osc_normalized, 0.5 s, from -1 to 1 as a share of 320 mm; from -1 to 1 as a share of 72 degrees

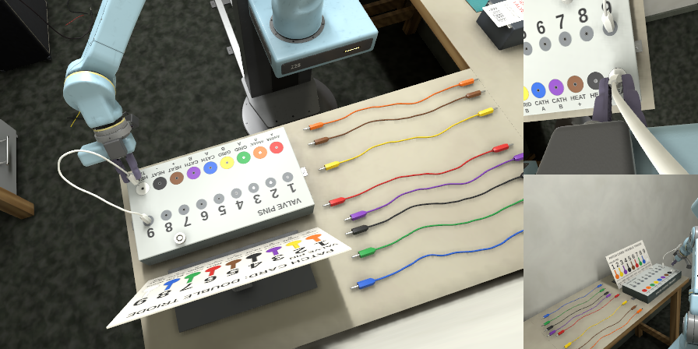R 478 -521 120, 59 1 -81, 1 -100 -1, 13. Camera 871 -313 780, -42 7 -91, 30 95 -7

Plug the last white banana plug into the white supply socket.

[0.002, -0.001, -0.023, 0.000, 0.000, 0.000, 0.82]
